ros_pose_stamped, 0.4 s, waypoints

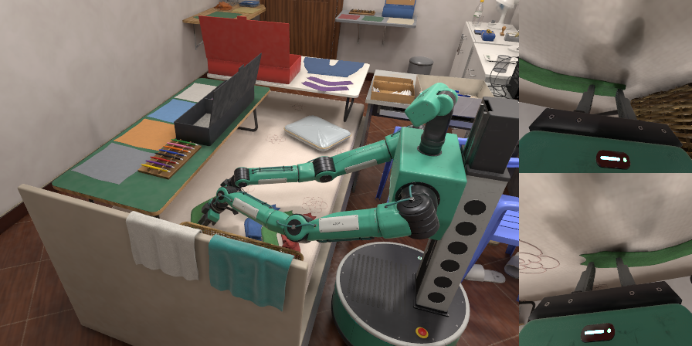R 895 -50 23, 60 -10 -79, 18 98 1, 40. L 899 161 22, 56 23 -80, -39 92 0, 40. Base. Camera 266 1227 1150, 26 -78 -57, -95 -32 0
right_pose: {position: {x: 0.8950, y: -0.0498, z: 0.0233}, orientation: {x: 0.085, y: 0.942, z: -0.025, w: 0.323}}
right_gripper: {position: 0.0405}
left_pose: {position: {x: 0.8994, y: 0.1605, z: 0.0218}, orientation: {x: -0.188, y: 0.929, z: 0.062, w: 0.314}}
left_gripper: {position: 0.0402}
base: {forward: 0.0000, left: 0.0000, turn_left: 0.000}

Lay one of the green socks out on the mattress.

right_pose: {position: {x: 0.8946, y: -0.0498, z: 0.0173}, orientation: {x: 0.085, y: 0.942, z: -0.025, w: 0.322}}
left_pose: {position: {x: 0.8996, y: 0.1599, z: 0.0182}, orientation: {x: -0.188, y: 0.929, z: 0.062, w: 0.314}}
base: {forward: 0.0000, left: -0.0001, turn_left: 0.000}
